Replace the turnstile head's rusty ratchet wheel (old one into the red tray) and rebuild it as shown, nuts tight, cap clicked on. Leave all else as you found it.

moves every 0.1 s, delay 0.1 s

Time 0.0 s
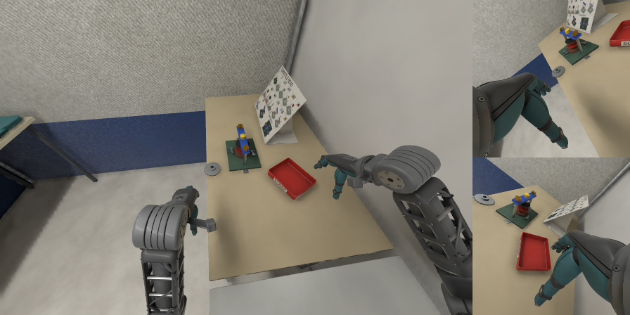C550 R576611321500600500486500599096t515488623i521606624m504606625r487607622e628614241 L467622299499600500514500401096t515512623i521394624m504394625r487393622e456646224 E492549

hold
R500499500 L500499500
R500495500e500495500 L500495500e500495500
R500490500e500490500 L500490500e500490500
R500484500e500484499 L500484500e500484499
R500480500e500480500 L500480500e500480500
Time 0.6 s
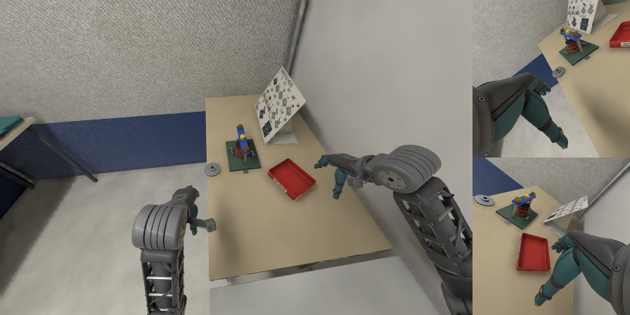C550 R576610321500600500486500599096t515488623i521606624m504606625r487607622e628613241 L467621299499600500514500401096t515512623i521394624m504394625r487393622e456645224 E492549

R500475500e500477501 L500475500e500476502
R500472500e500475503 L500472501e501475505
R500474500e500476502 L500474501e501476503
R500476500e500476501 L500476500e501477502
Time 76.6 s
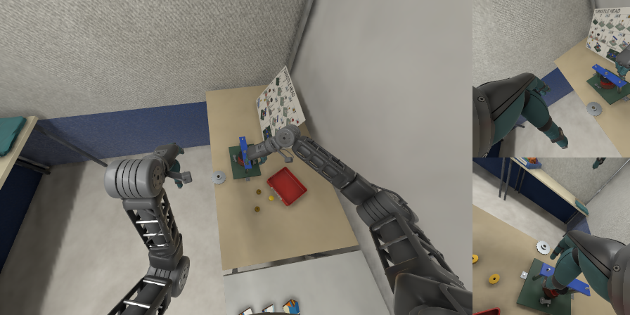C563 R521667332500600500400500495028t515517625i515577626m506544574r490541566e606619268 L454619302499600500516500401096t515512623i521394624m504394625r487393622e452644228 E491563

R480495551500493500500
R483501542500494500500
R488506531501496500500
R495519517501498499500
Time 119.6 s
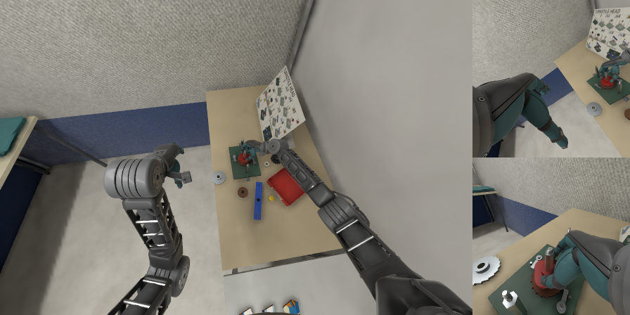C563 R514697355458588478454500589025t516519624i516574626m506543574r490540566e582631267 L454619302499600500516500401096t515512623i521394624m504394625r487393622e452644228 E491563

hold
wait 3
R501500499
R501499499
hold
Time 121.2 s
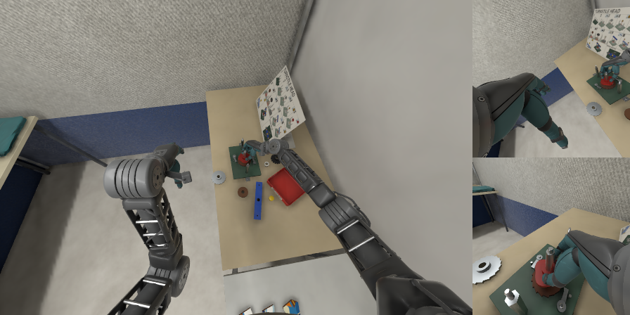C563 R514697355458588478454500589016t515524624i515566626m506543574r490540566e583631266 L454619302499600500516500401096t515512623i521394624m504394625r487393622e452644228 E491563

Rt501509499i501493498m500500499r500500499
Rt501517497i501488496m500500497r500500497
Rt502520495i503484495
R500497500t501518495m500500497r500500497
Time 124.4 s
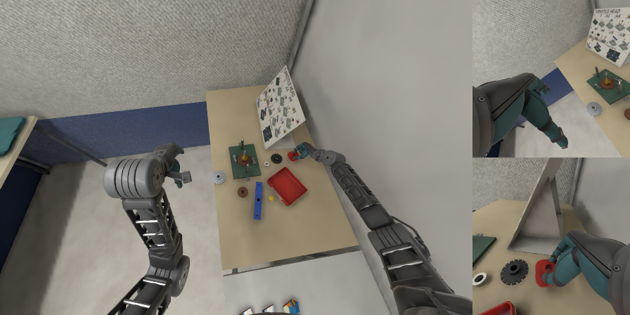C563 R586701358452588505511500599014t515525624i515564625m507545563r490543556e613629248 L454619302499600500516500401096t515512623i521394624m504394625r487393622e452644228 E491563

R501510500
hold
hold
hold
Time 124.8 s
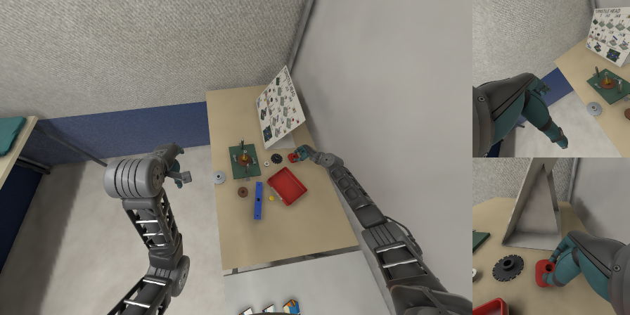C563 R588706359452588506513500599014t515525624i515564625m507545563r490543556e611630249 L454619302499600500516500401096t515512623i521394624m504394625r487393622e452644228 E491563

R500500500
R500501500
R500503500
R500504500
R500505500
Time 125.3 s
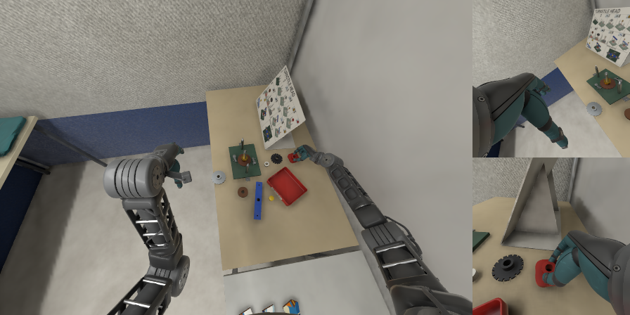C563 R588706359453588506512500599014t515525624i515564625m507545563r490543556e610630249 L454619302499600500516500401096t515512623i521394624m504394625r487393622e452644228 E491563

R500504501
R500504500
R500500500
hold
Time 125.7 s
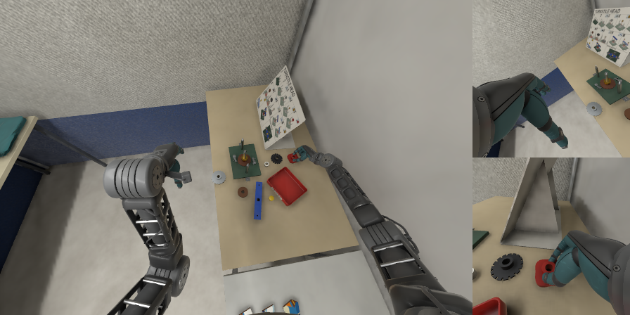C563 R588708359452588507512499599014t516525624i515564625m507545563r490543556e609631249 L454619302499600500516500401096t515512623i521394624m504394625r487393622e452644228 E491563

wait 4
Rt501513497i502487497
Rt500505499i500495499
Rt500499500i500501500
Rt500497500i500503500
Rt500495500i500505500
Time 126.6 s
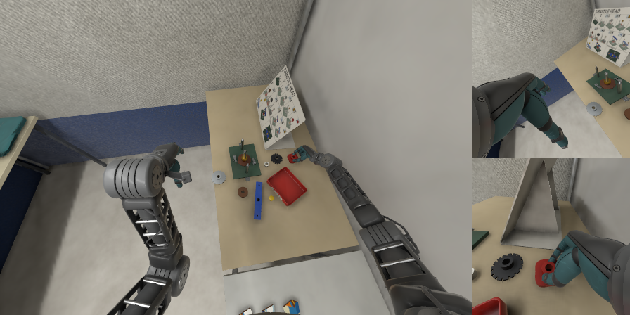C563 R588708359452588506512499599017t516524624i515566626m507545563r490543556e609631249 L454619302499600500516500401096t515512623i521394624m504394625r487393622e452644228 E491563

Rt500489500i500513500m500499505r500498504
Rt500493500i500511500m500498507r500499505
Ri500507500m500498508r500500507
Rt499500500m500500506r500499506
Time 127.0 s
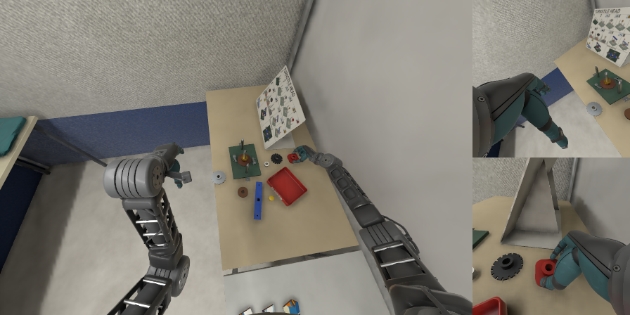C563 R588708359452588506512500599030t516515624i515578626m507543568r490542559e609631249 L454619302499600500516500401096t515512623i521394624m504394625r487393622e452644228 E491563

Rm500501504r500499505
R500498500r500498503
R500489500t500501500m499500502
R500479499t500501500
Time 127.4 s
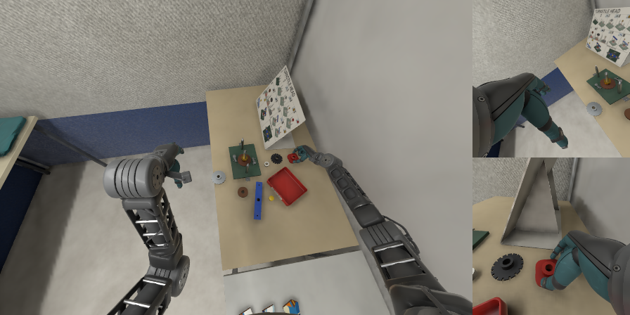C563 R588707359452588506513500599030t515515624i515578626m507544573r490540565e610631249 L454619302499600500516500401096t515512623i521394624m504394625r487393622e452644228 E491563

R497471500500499500500
R492471499500497500500
R478474500500494500500
R465479499499492500500
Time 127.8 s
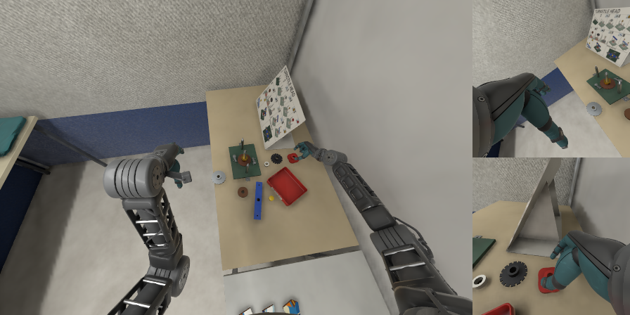C563 R586696359453588505510499599029t515516624i515578626m506543574r490540566e615628247 L454619302499600500516500401096t515512623i521394624m504394625r487393622e452644228 E491563

R453480498499490500500
R448478498500488501500
R446477498500487501500
R446478498500487500500
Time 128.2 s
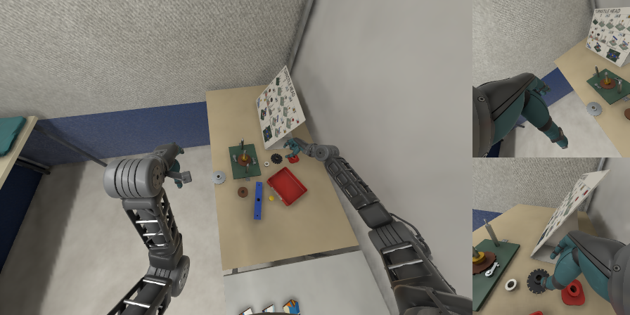C563 R567688358452588498496500600029t515516624i515578626m506543574r490540566e614627248 L454619302499600500516500401096t515512623i521394624m504394625r487393622e452644228 E491563

R445478499500487500500
R446478498500487500500
R446478498500487500500
R446478498500487500500
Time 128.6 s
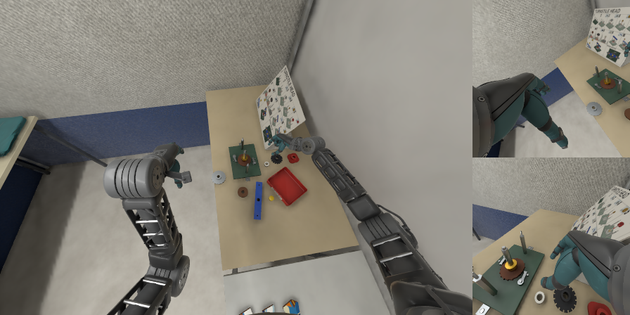C563 R546679357454588489478500598029t515516624i515578626m506543574r490540566e609628254 L454619302499600500516500401096t515512623i521394624m504394625r487393622e452644228 E491563

R446477499500488500500
R447478499500488500500
R452482498500489500500
R459490498500490500500
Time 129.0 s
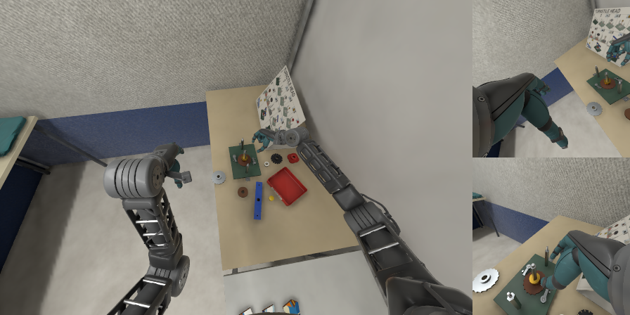C563 R524671356456588482462500592029t515516624i515578626m506543574r490540566e600628262 L454619302499600500516500401096t515512623i521394624m504394625r487393622e452644228 E491563

R472504499500493501500
R483519499500496501500
R493531499
R497537500
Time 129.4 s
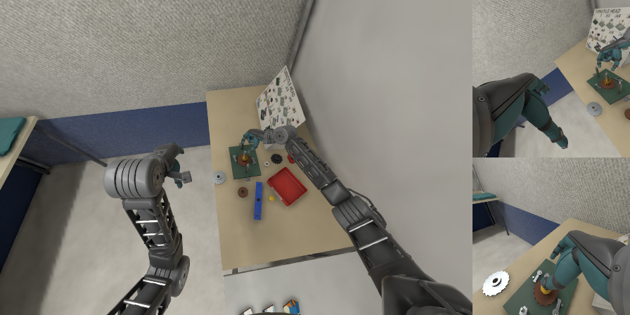C563 R514674355457588478454500589029t515516624i515578626m506543574r490540566e592628266 L454619302499600500516500401096t515512623i521394624m504394625r487393622e452644228 E491563

R500539501
R500540500
R500539500
R501539500
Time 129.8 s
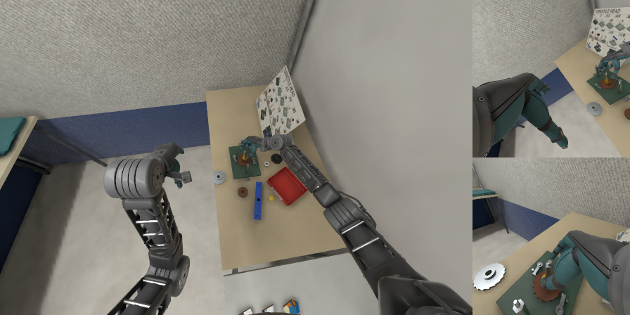C563 R514689355457588478454500589029t515516624i515578626m506543574r490540566e586631266 L454619302499600500516500401096t515512623i521394624m504394625r487393622e452644228 E491563

R500533501
R500527500
R500516500
hold
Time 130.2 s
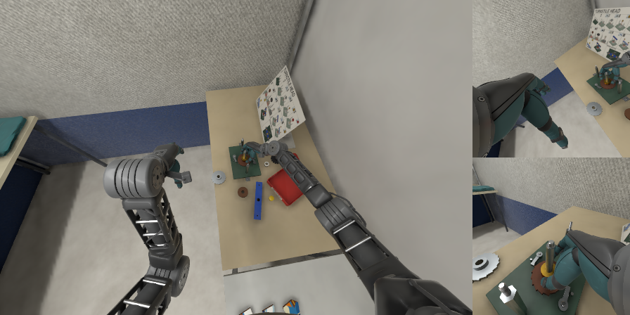C563 R514702355457588478454500589029t515516624i515578626m506543574r490540566e580632266 L454619302499600500516500401096t515512623i521394624m504394625r487393622e452644228 E491563

hold
hold
hold
Rt500505500i500494500
hold
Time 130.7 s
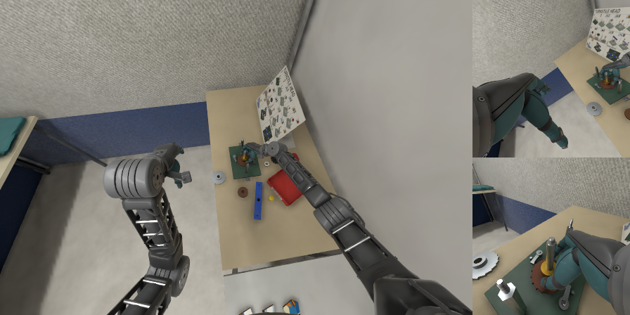C563 R514703355457588478454500589029t515516624i515578626m506543574r490540566e579632266 L454619302499600500516500401096t515512623i521394624m504394625r487393622e452644228 E491563

Rt500505500i500494500
Rt500504500i500493500
Rt500504500i500493500
Rt500499500i500493500
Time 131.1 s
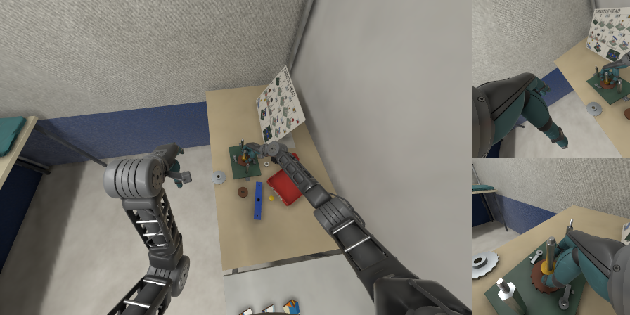C563 R514703355457588478454500589020t515521625i515570626m506543574r490540566e579632266 L454619302499600500516500401096t515512623i521394624m504394625r487393622e452644228 E491563

Ri500493500
Rt500507499i500492498m500500499
Rt501516497i501488496m501500497r500501498
Rt502522495i503484494r500500497
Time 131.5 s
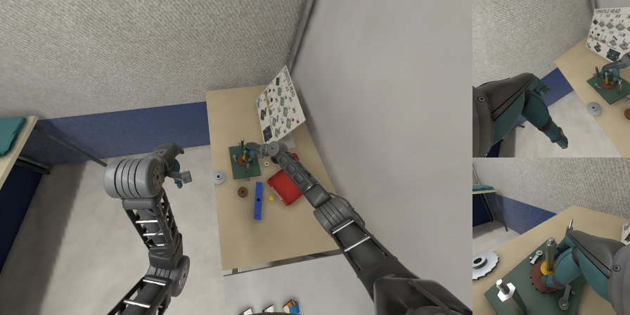C563 R514703355457588478454500589018t515521625i515565626m506543574r490540566e579632266 L454619302499600500516500401096t515512623i521394624m504394625r487393622e452644228 E491563

R500496500t502520495m500500497
R500490501t502520495i503482494m500500497r500500497
R500480501t501519495m500500497r500500497e513496501
R500470500m500500497
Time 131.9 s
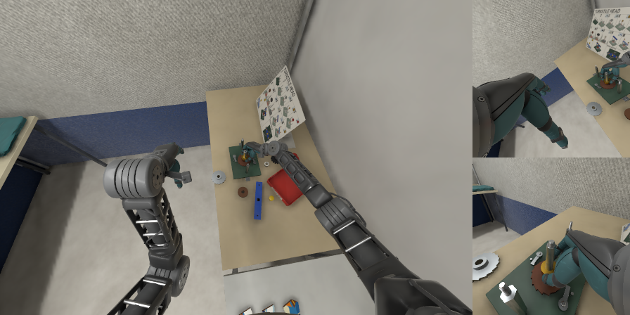C563 R514700355457588478454500589016t515523624i516566626m506543570r490540562e580632266 L454619302499600500516500401096t515512623i521394624m504394625r487393622e452644228 E491563

R500463500m500500497r500500497
R500461500
R500461500m500500497r500501497
R500460500
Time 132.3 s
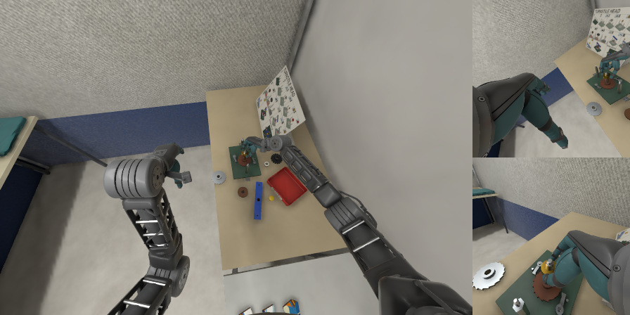C563 R514686355457588478454499589016t515523624i515566625m507543567r490540559e587631266 L454619302499600500516500401096t515512623i521394624m504394625r487393622e452644228 E491563

R500462497
R500465492m500501498r500501499
R499473481
R499484466
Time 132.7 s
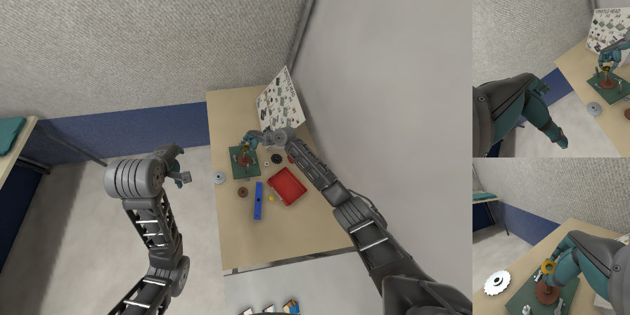C563 R514671353457588479454499589017t515523624i515566625m507544564r490542557e593628266 L454619302499600500516500401096t515512623i521394624m504394625r487393622e452644228 E491563

R498494453m500501499r500501499
R498500445
R497504443
R497509442
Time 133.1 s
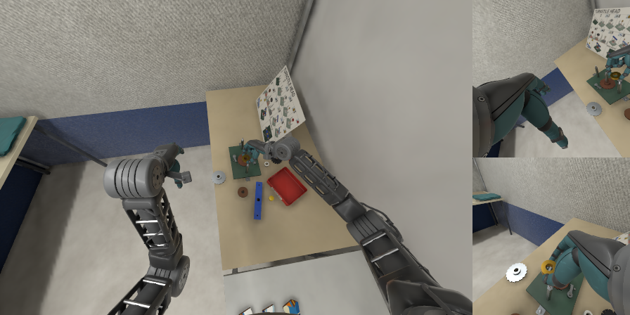C563 R513669334457588479454499589017t515523624i515566625m507545563r490543556e602631256 L454619302499600500516500401096t515512623i521394624m504394625r487393622e452644228 E491563

R497516444
R498523446
R498529449
R498533451
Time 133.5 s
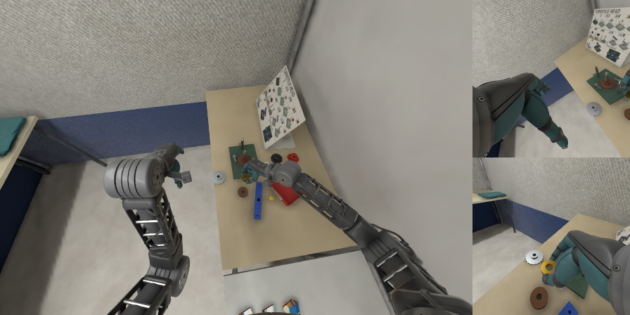C563 R512676312457588479454499589017t515523624i515566625m507545563r490543556e611633242 L454619302499600500516500401096t515512623i521394624m504394625r487393622e452644228 E491563

R498536454
R498538456499499500500
R498541461
R498546469
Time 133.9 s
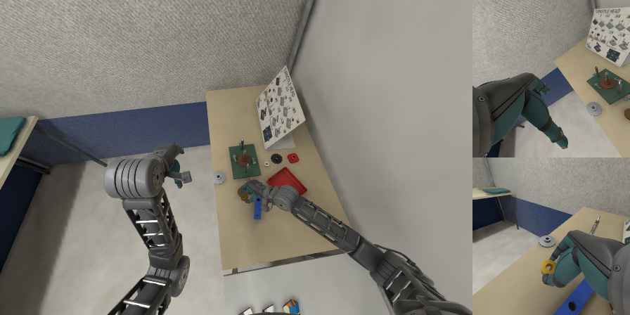C563 R511691294457588478453500589017t515523624i515566625m507545563r490543556e613635228 L454619302499600500516500401096t515512623i521394624m504394625r487393622e452644228 E491563

R499545479
R499537489e493505495
R500524496e496503500
Re498502501
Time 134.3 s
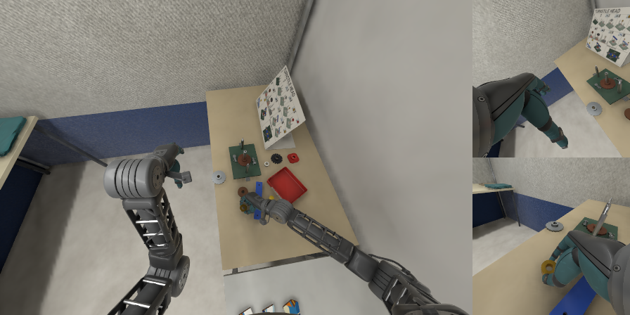C563 R511707286458588477453500588017t515523624i515566625m507545563r490543556e611638222 L454619302499600500516500401096t515512623i521394624m504394625r487393622e452644228 E491563

hold
hold
hold
R500501500
R500503500
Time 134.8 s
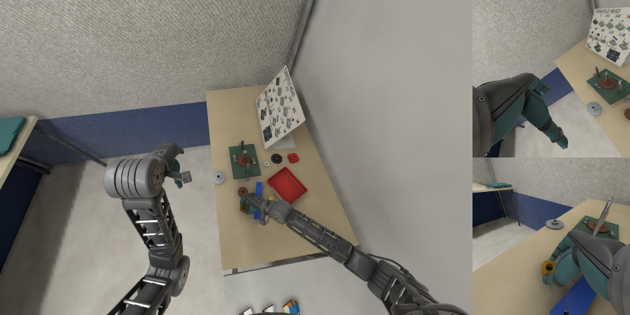C563 R511708286458588477453500588017t515523624i515566625m507545563r490543556e611638222 L454618302499600500516500401096t515512623i521394624m504394625r487393622e452644228 E491563

R500504500
R500504500
R500504500
R500504500
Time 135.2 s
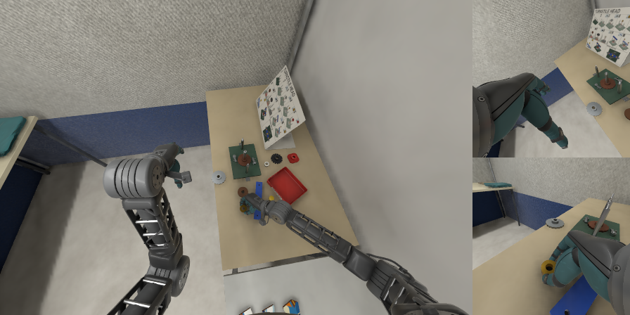C563 R511710286458588477453500588017t515523624i515566625m507545563r490543556e610638222 L454618302499600500516500401096t515512623i521394624m504394625r487393622e452644228 E491563

R500500500
hold
hold
hold
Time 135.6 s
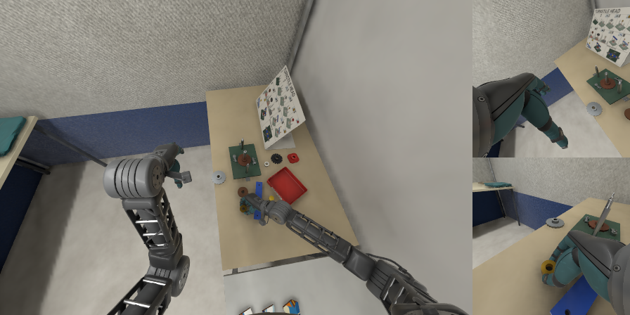C563 R511710286458588477453500588017t515523624i515566625m507545563r490543556e610638222 L454619302499600500516500401096t515512623i521394624m504394625r487393622e452644228 E491563

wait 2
Rt502518496i502483495
Rt501509498i501492498
Rt500499500i501500500
Rt500498500i501502500
Rt500496500i500504500
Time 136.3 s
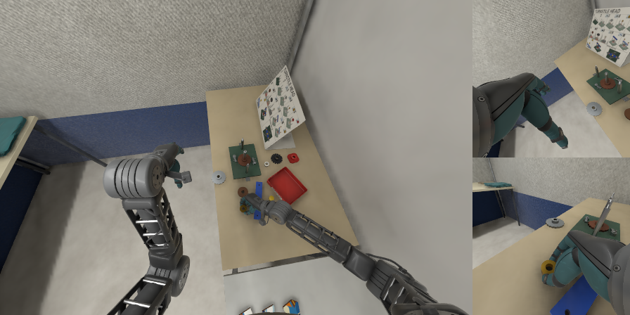C563 R511710286458588477453500588018t515523624i515567626m507545563r490543556e610638222 L454618302499600500516500401096t515512623i521394624m504394625r487393622e452644228 E491563

Rt500491500i500511500m500499503r500499503
Rt500491500m500498507r500498506
Rt500494500i500506500m500498507r500498508
Rt500501500m500499507
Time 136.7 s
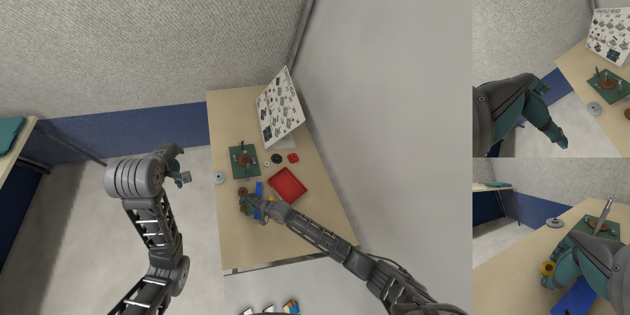C563 R511710286458588477453500588030t515515624i515576626m507544566r490542558e610638222 L454618302499600500516500401096t515512623i521394624m504394625r487393622e452644228 E491563

R500493500m500500505r500499504
R500483500r500500503
R500469501m500501502
R500459501r500500501
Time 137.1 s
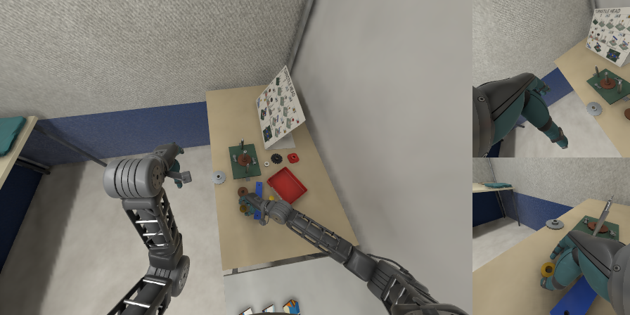C563 R511707286458588478453500588030t515516624i515577626m507543573r490540565e611638222 L454618302499600500516500401096t515512623i521394624m504394625r487393622e452644228 E491563

R501458509
R501465518
R501473532
R502478543500500500500
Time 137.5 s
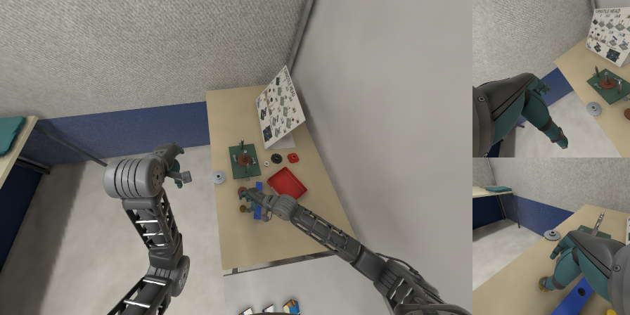C563 R511690291458588478453500589030t515516624i515577626m507544574r490540566e614635226 L454618302499600500516500401096t515512623i521394624m504394625r487393622e452644229 E491563

R503481551
R502481554
R502480554
R502480553
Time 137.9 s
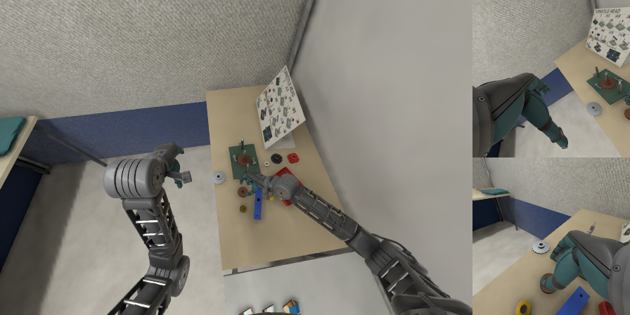C563 R512684308458588478454500589030t515516624i515577626m507544574r490540566e611635237 L454618302499600500516500401096t515512623i521394624m504394625r487393622e452644228 E491563

R502480553
R502481553
R502481554
R503481554
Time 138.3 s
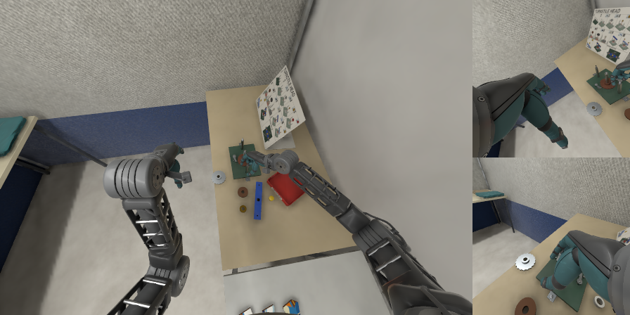C563 R513676329457588477453500588030t515516624i515577626m507544574r490540566e605632251 L454618302499600500516500401096t515512623i521394624m504394625r487393622e452644228 E491563

R502483550
R502488544
R501500533
R501514521
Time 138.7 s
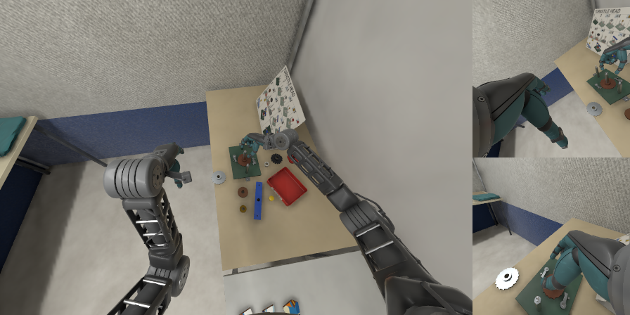C563 R513669349457587477453500588030t515516624i515577626m507544574r490540566e596628264 L454618302499600500516500401096t515512623i521394624m504394625r487393622e452644228 E491563

R501526510
R501531504
R500533501
R500533500
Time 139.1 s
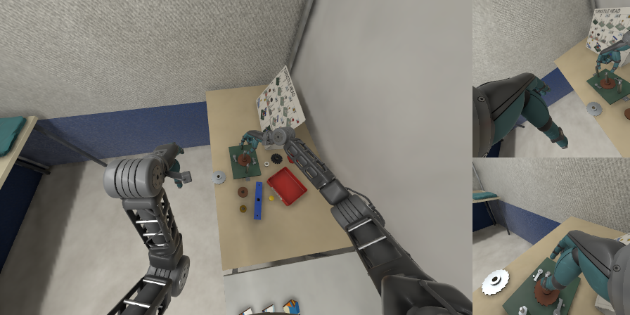C563 R514677355457587477453500588030t515516624i515577626m507544574r490540566e591628267 L454618302499600500516500401096t515512623i521394624m504394625r487393622e452644228 E491563

R499532500
R500532500
R500532500
R500533500
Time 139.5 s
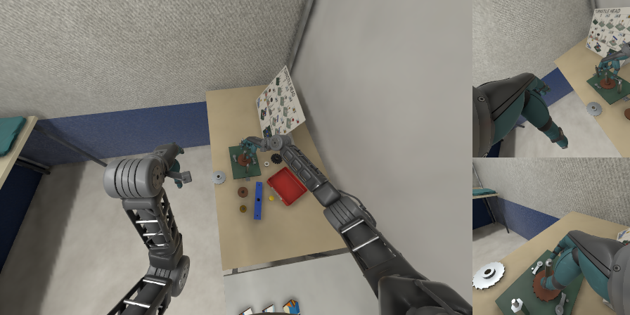C563 R514690355457588477454500589030t515516624i515577626m507544574r490540566e585630267 L454618302499600500516500401096t515512623i521394624m504394625r487393622e452644228 E491563

R500529501
R500524501
R501515501
R500507500
